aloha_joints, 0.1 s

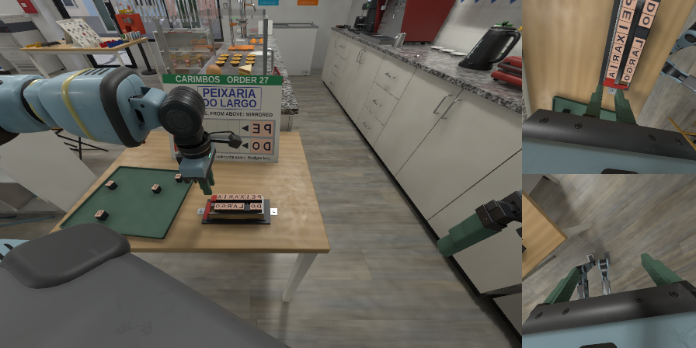R joints 137 52 -81 123 -69 103 -106, 400 -221 214, 0 0 -100, 0 -100 0, 110. L joints -36 118 68 124 97 -83 -7, 429 282 97, 1 0 -100, -92 -40 -1, 22. Torso joints 347. Base. Camera 208 31 450, 64 29 -71, 41 -91 0
[-0.629, 2.065, 1.192, 2.161, 1.701, -1.444, -0.123, 0.20, 2.392, 0.912, -1.405, 2.149, -1.210, 1.795, -1.851, 1.00, 0.347, 0.000, 0.000, 0.000]

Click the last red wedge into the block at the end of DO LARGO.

[-0.630, 2.061, 1.191, 2.160, 1.700, -1.443, -0.127, 0.20, 2.393, 0.907, -1.406, 2.148, -1.210, 1.796, -1.847, 1.00, 0.347, 0.002, 0.016, -0.005]
